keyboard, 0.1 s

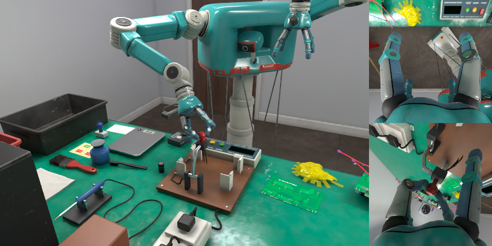R 37 402 777, 33 76 -56, 86 1 51, 20, tips 0 -14 122, 85 0 117, 0 19 122, -85 0 117. L 365 190 960, 0 100 0, -96 0 -28, 126, tips 0 73 123, 73 0 123, 0 -73 123, -73 0 123. Camera 592, -1 42 91, 100 3 0

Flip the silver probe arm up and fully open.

R> a2 r2 s3 l2 x15
